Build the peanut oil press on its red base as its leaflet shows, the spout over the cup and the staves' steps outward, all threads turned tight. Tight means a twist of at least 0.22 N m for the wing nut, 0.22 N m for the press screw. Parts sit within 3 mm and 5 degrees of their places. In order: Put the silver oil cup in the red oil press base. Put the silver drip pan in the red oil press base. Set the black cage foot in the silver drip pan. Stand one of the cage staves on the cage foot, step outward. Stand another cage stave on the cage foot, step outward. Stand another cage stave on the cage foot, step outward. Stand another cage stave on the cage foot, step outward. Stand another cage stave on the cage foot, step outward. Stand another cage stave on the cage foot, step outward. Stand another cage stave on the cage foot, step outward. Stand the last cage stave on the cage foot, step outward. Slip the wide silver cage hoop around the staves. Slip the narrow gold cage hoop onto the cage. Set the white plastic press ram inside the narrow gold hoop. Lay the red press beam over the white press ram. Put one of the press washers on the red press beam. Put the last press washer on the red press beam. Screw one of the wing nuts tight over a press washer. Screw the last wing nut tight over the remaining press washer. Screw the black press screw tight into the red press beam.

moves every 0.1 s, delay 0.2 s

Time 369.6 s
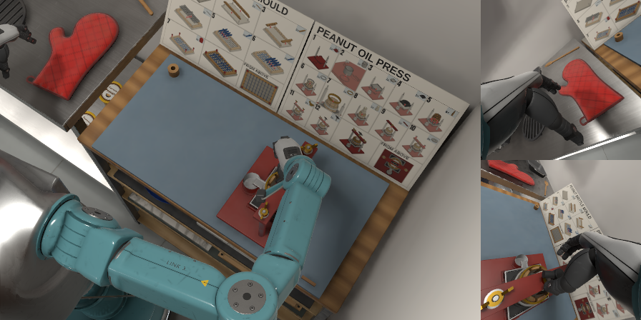C568 R522786359500600500489500599062t516507624i524584625m506584625e500716274 L353801445500600500458500409096t515512623i521394624m504394625e287786389

R500499500
R500494500
R500489500
R501487500
R501488500
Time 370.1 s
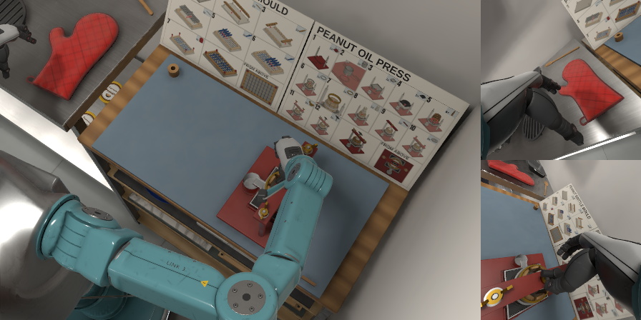C568 R522783359500600500489500599060t515509624i524584625m506584625e499715273 L353801445500600500458500409096t515512623i521394624m504394625e287786389

R503492500
R504497501
R504503501
R504508500
R503511500
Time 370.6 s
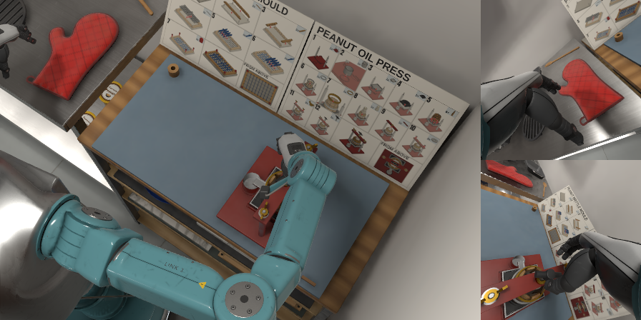C568 R523781359500600500489500599060t515509624i524584625m506584625e499715273 L353801445500600500458500409096t515512623i521394624m504394625e287786389

R501512500
R500510500499500499500
R498506500
R490503500500500500500
R481501500
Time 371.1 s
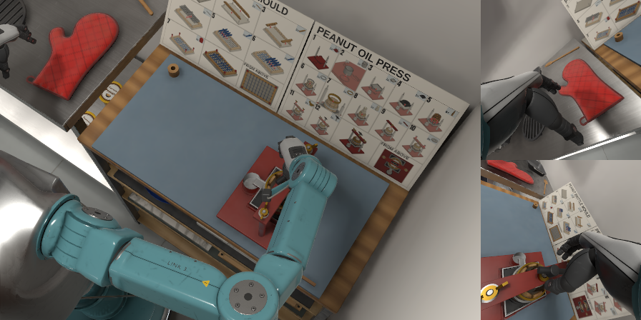C568 R524786359501600500489501599060t515509624i524584625m506584625e500717274 L353801445500600500458500409096t515512623i521394624m504394625e287786389

R480500507
R483500515
R490501522
R498500525
R507500524t504510501
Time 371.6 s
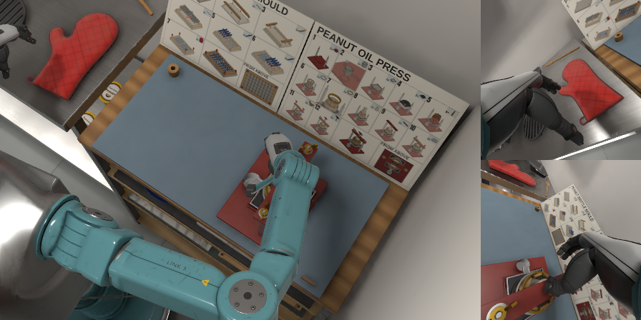C568 R516787365500600499489501599070t513499624i524584625m506584625e501719275 L353801445500600500458500409096t515512623i521394624m504394625e287786389

R513500520t502516500
R507500511t498521500
R497499503t494526500
R495500502t493529500
Rt493530498
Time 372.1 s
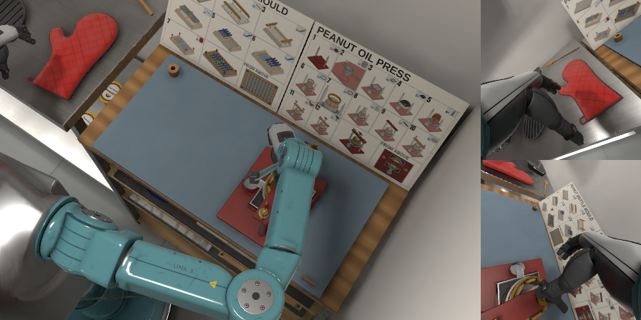C568 R517787367500600498490502599073t520496624i524584625m506584625e503726278 L353801444500600500458500409096t515512623i521394624m504394625e287786389

Rt493531497
R500499508t494532497
Rt494533496
R502498512t494534495
R503498515503500500500t495535495
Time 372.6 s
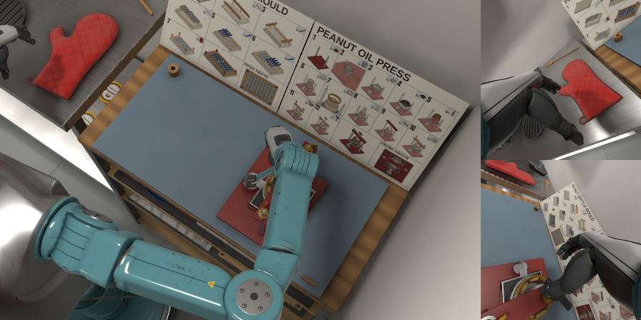C568 R517787366500600498490502599069t517500624i524584625m506584625e502724277 L353801444500600500458500409096t515512623i521394624m504394625e287786389

R501501503500500500500t494536494
R499500502501499500500t494538494
Rt495536493
hold
Rt497534493
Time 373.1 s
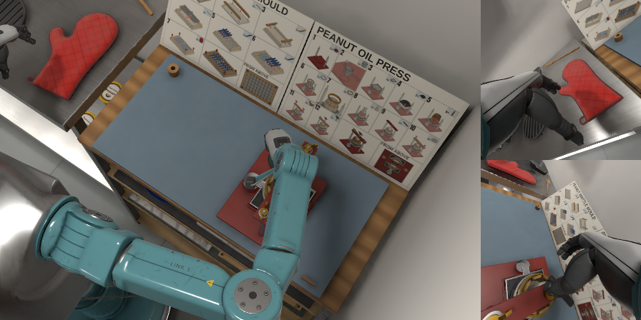C568 R516787364500600496490504599062t515507624i524584625m506584625e502722277 L353801444500600500458500409096t515512623i521394624m504394625e287786389

Rt497533494
Rt497533494
R502497507505499499500
R504495502507499499500
R508495499t497533495
R511496499t496530495
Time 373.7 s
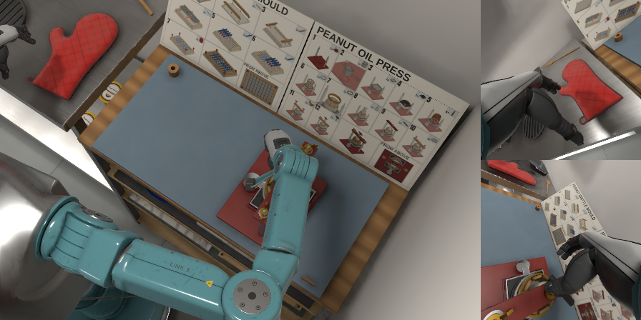C568 R516787364500600499489501599060t515509624i524584625m506584625e501718275 L353801444500600500458500409096t515512623i521394624m504394625e287786389

R511496501t495525495
R509497504502500499500t493521496
Rt492518496
R506496506t491516497
Rt490514497
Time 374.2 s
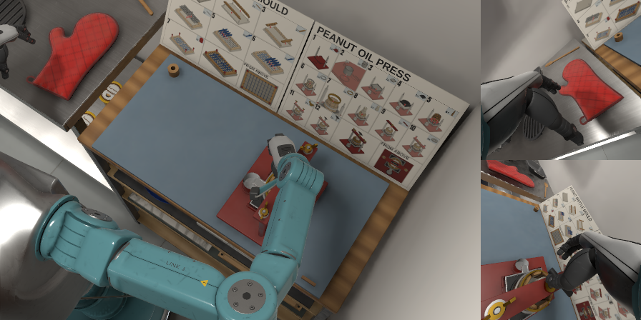C568 R518787361500600502490498599051t518518624i524584625m506584625e500716274 L353801445500600500458500409096t515512623i521394624m504394625e287786389

Rt489513497
Rt489512497
Rt489511497
R505497505501499499500t490510498
Rt490509498
Rt491508498
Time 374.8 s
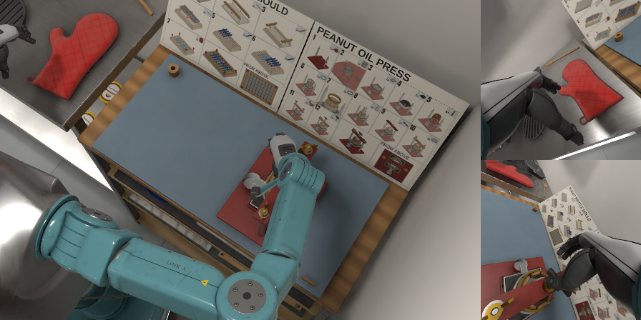C568 R519786362500600502489498599054t515515624i524584625m506584625e500716274 L353801445500600500458500409096t515512623i521394624m504394625e287786389

R504498503501500499500t495509498i500498500m500498500
R505498502501505499500t500503500i500492500m500493500
R506499500500512499500t501501500i500488500m500488500
R506499499500516500500t501505500i500500501m500500499
R505499498500517500500t501511499i500502500m500502499
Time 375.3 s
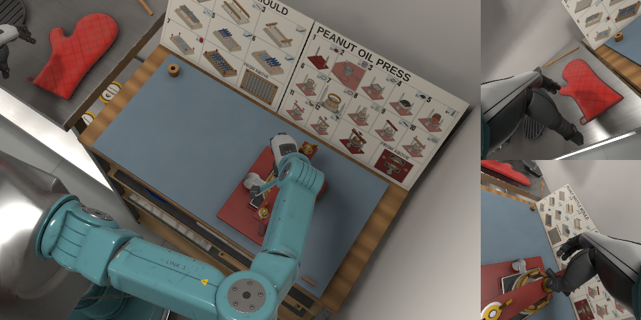C568 R520786362501600503498497600049t515513624i524577625m506578625e499714274 L353801445500600500458500409096t515512623i521394624m504394625e287786389

R504499497500517500500t501516498i499500500m500501499
R504500496500517500500t501516497i499496499m500497499e495471511
R505499497500518500500t501517497i500493499m500493499
R504499499499518500500t500515497i500493499m500493499e494470518
R503499499500517501500t500514498m500494500e497489506
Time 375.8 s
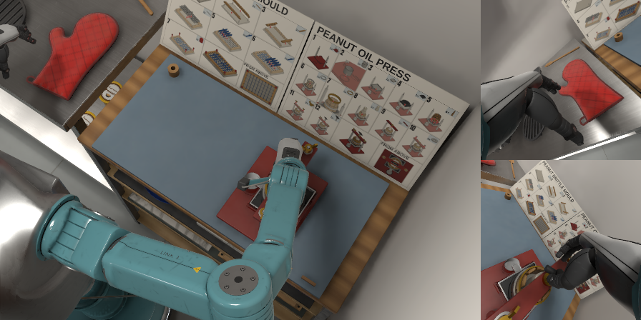C568 R522786359501600502530498595037t516523624i523575625m506576624e497700278 L353801445500600500458500409096t515512623i521394624m504394625e287786389

R504498499500517500500t500514497i500496499m500496500
R505498499500515500500i500497499m500497500
R504499500500511499500t500495501i501502501m500502502
R504499501500507499500
Rt500494501
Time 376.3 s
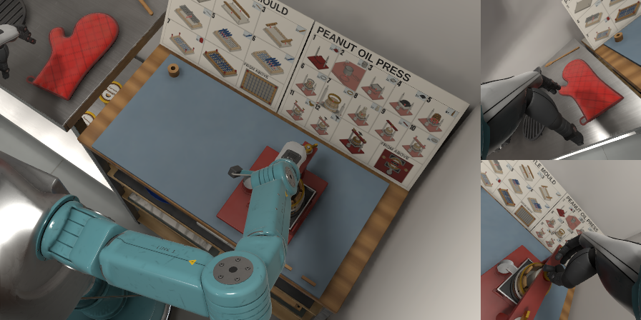C568 R523786358501600501555499584031t515524624i524570625m506570625e496700277 L353801445500600500458500409096t515512623i521394624m504394625e287786389

R501500500t500497500
hold
Rt500501500
Rt500502500
R499501499500505501500
R497503497499519501500
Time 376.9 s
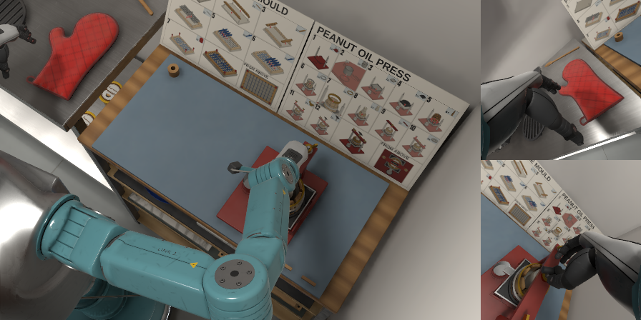C568 R524786359501600501556499583036t515520625i524571625m506572626e497701277 L353801445500600500458500409096t515512623i521394624m504394625e287786389

R497503496499531501500
R499501499500535500500
R500500501500532500500
R501500501500525500500
R501500500500518500500
